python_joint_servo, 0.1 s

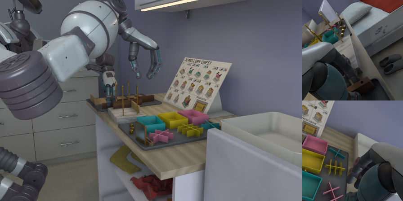R joints 111 60 -51 129 -114 97 -122, 653 -234 257, 0 0 -100, 100 0 0, 18, tips 21 39 153, 34 77 154, 9 77 154. L joints 114 80 -89 133 99 -47 -28, 522 220 45, 1 -6 -100, -30 95 -6, 16, tips 21 -39 153, 33 -75 155, 9 -75 154. Torso joints 290. Base. Camera 529 -1208 388, 15 96 -23, 99 -15 0
right.servo_j([1.929, 1.050, -0.893, 2.246, -1.986, 1.700, -2.123])
right.gripper.move(0.018)
right.move_thumb(0.021, 0.039, 0.153)
right.move_index(0.034, 0.077, 0.154)
right.move_middle(0.009, 0.077, 0.154)
left.servo_j([1.989, 1.399, -1.550, 2.313, 1.733, -0.812, -0.484])
left.gripper.move(0.016)
left.move_thumb(0.021, -0.039, 0.153)
left.move_index(0.033, -0.075, 0.155)
left.move_middle(0.009, -0.075, 0.154)
torso.move(0.290)
base.move(0.000, 0.000, 0.000)

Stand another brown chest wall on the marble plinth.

right.move_thumb(0.021, 0.038, 0.153)
right.move_middle(0.009, 0.077, 0.155)
left.gripper.move(0.008)
left.move_thumb(0.021, -0.042, 0.153)
left.move_index(0.033, -0.069, 0.155)
left.move_middle(0.009, -0.070, 0.154)
